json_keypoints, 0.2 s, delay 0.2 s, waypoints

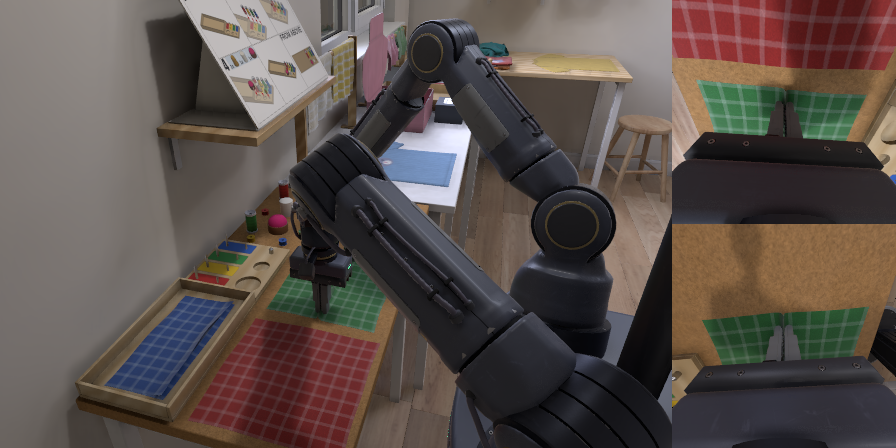R 479 -368 773, 0 0 -100, -100 -5 0, 2. L 469 -175 773, 0 0 -100, 100 5 0, 2. Base. Camera 147 531 1405, 33 -80 -50, -93 -37 -1
{"right": {"points": [478.6, -368.4, 893.1, 489.6, -367.7, 773.1, 467.7, -368.8, 773.1]}, "left": {"points": [469.0, -174.6, 893.1, 479.9, -174.1, 773.1, 458.0, -175.2, 773.1]}, "base": [0.0, 0.0, 0.000]}

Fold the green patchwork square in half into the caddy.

{"right": {"points": [479.5, -368.2, 897.8, 489.6, -367.5, 777.7, 468.4, -368.7, 777.8]}, "left": {"points": [469.1, -174.3, 898.0, 479.3, -174.0, 778.1, 459.3, -175.0, 778.0]}, "base": [0.0, 0.7, 0.000]}
